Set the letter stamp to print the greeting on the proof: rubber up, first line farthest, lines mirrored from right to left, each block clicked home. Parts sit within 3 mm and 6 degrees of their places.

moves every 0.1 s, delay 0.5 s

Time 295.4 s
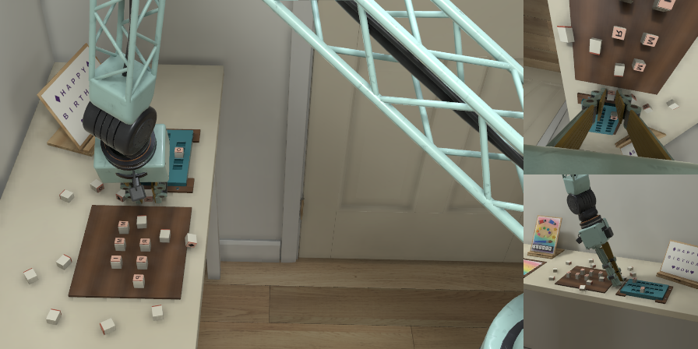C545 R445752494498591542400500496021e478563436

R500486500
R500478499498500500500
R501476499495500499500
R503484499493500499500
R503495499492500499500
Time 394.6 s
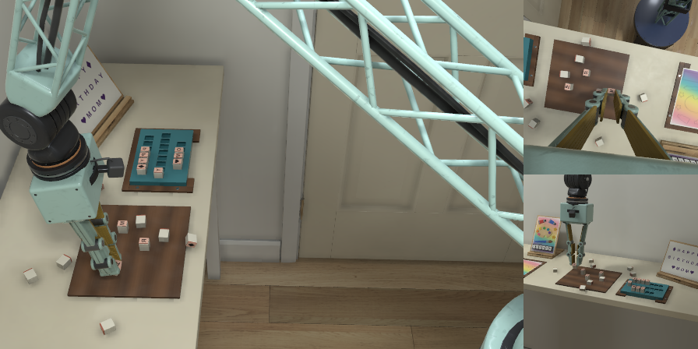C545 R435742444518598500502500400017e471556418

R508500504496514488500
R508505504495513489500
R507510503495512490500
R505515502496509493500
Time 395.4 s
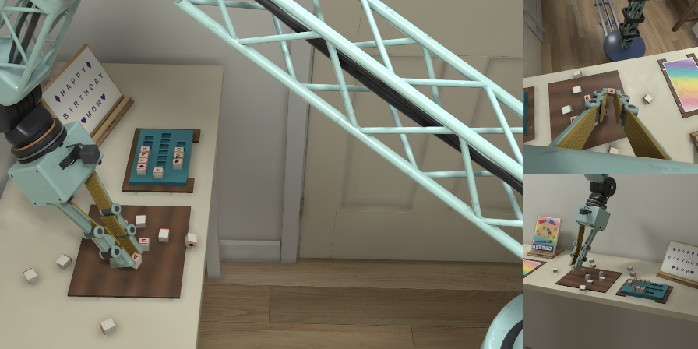C545 R442742449549585479459501409017e465580431

hold
R500504500
R500507500
R499507500
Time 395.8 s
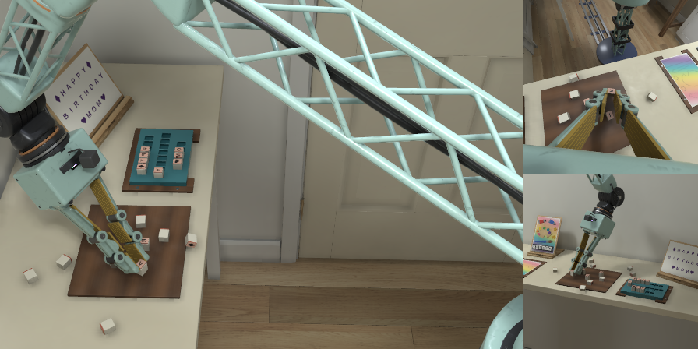C545 R443748449551582474454500411017e463587434

R499503500500500500510
hold
hold
hold
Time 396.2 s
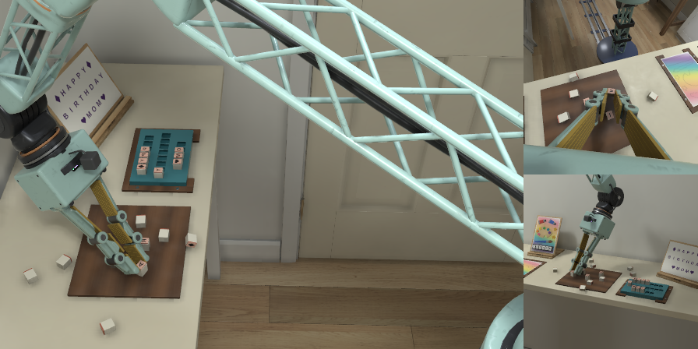C545 R443748449551582474454500411017e463587434

hold
R501500500501500503500
R502499499503500506500
R502497499506500510500
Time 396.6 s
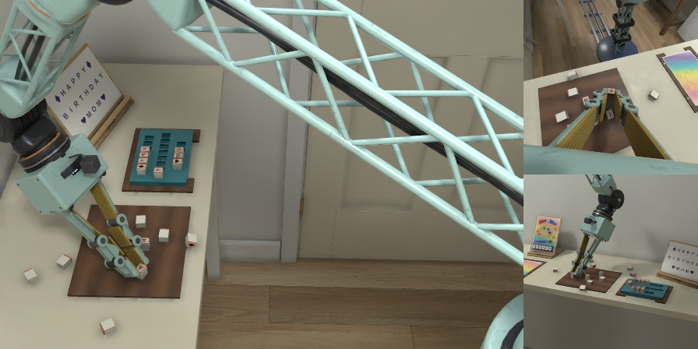C545 R443750449551582474454500411020e463588434

R502497499507500514500
R503496499507500515500
R503495499508500516500
R502497499508500516500
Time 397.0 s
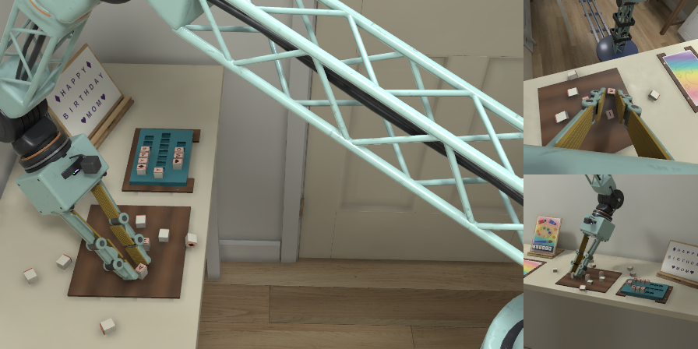C545 R443750449549584475454500411027e464584433

R503498498508500515500
R502499499507501515500
R502499498507501514500
R502498499506500512500
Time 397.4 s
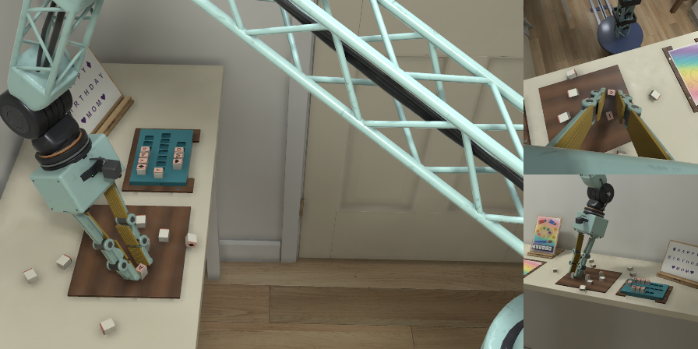C545 R444749449535592482454500411027e469571431

R501500499504500508500
R500501500502500504500
R500502500
R500502500
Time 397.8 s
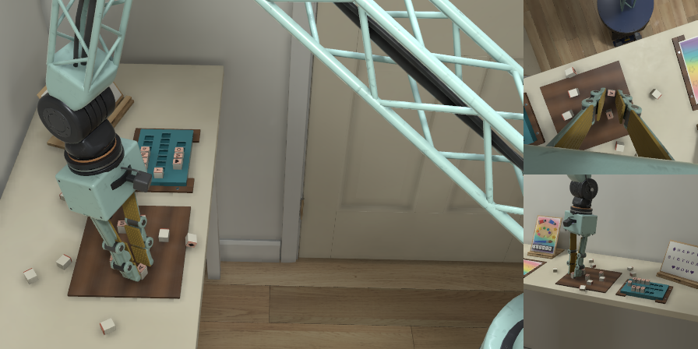C545 R445749448513599494454500411027e476557428

hold
hold
hold
R500500500500500500482
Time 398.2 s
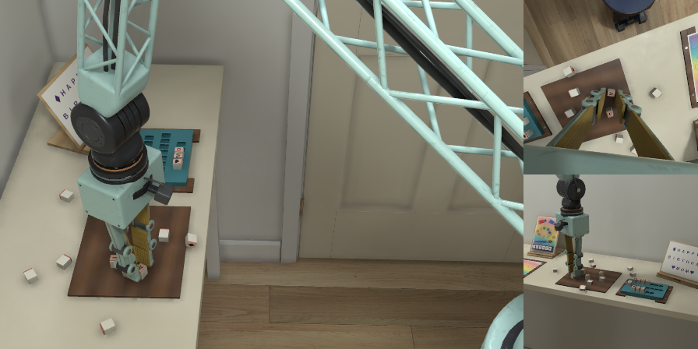C545 R446748448500600501454500411027e479552427

hold
hold
hold
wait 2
R500496500
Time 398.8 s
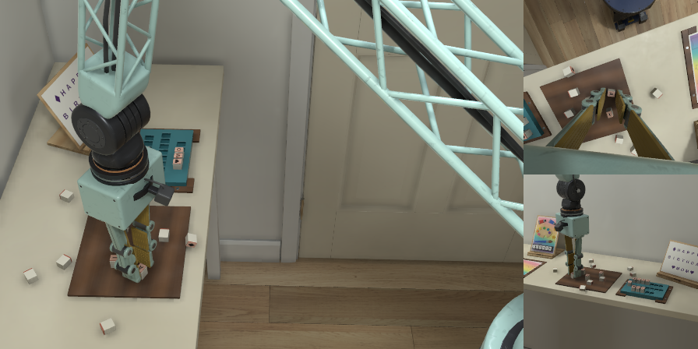C545 R446749448500600500454500411027e479553427

R500490500
R500483506500502500500
R499479516500506499500
R498482529499511499500
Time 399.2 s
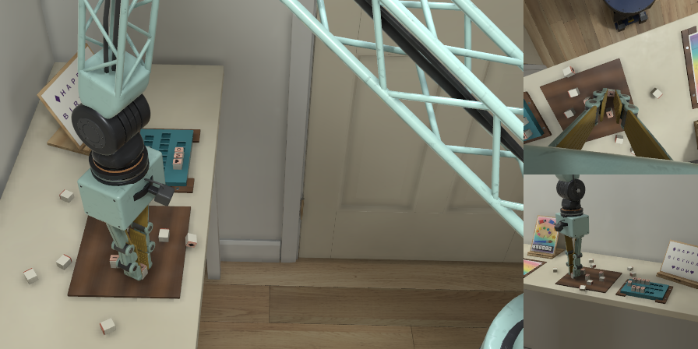C545 R446749448500600500454500411017e479553427

R496491541499515500500
R496499549500518500500
R496501551501519500500
R496501551502519500500
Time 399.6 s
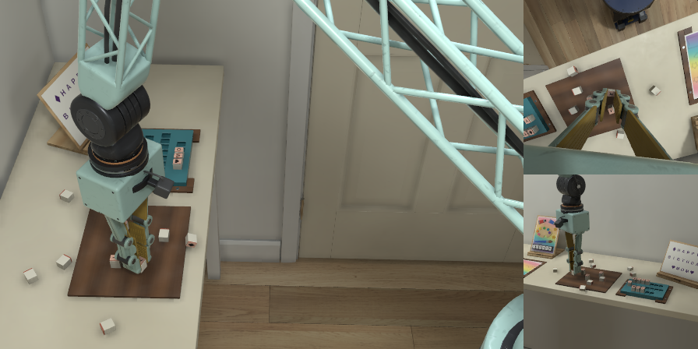C545 R446744449499600501452500412017e481549426

R496501551502519501500
R496501550502519501500
R496500550502519501500
R496500550502518500500
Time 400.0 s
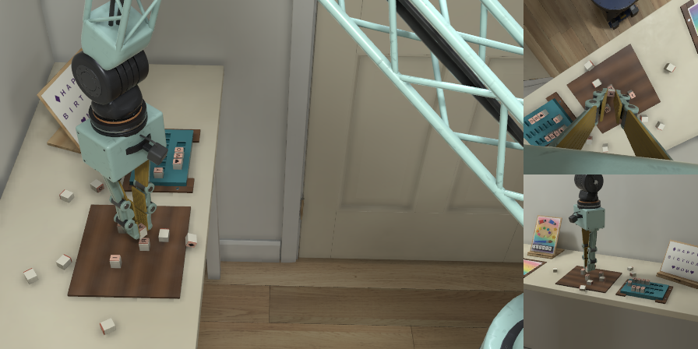C545 R444740467501600499433499426017e486550434

R496501551502518500500
R496500551502519501500
R496500550502519501500
R496500550502519501500
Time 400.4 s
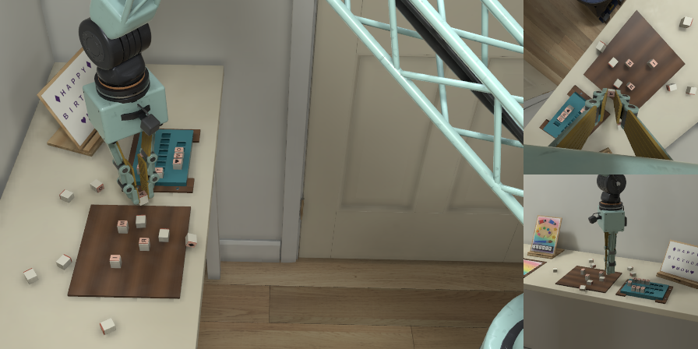C545 R443740489500600499415500448017e490556446

R496501550502519500500
R496502542502516501500
R498504527502510501500
R499506513502505501500
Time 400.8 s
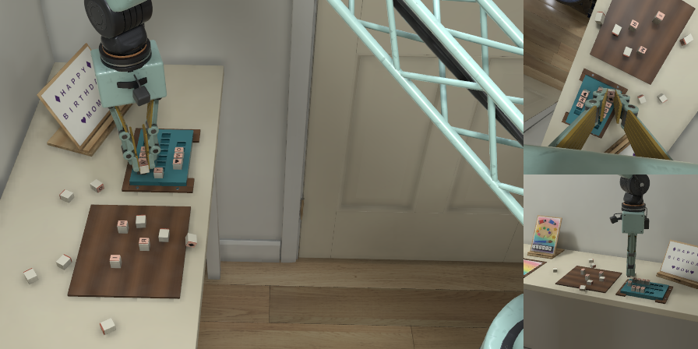C545 R441740510501600499403500474017e494564456

R499509504
R499510501
R500507499
R500505499
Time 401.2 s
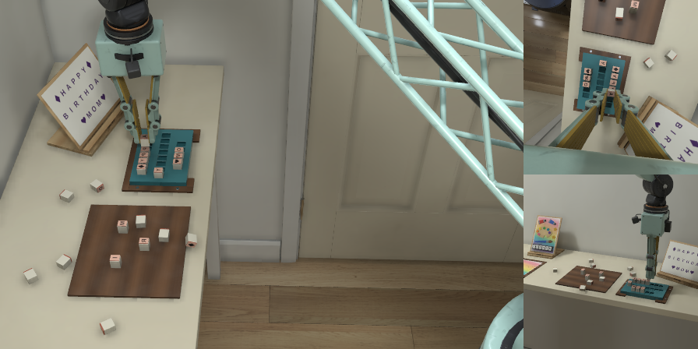C545 R440741530501600498400501500017e497576467

hold
R500502500
hold
hold
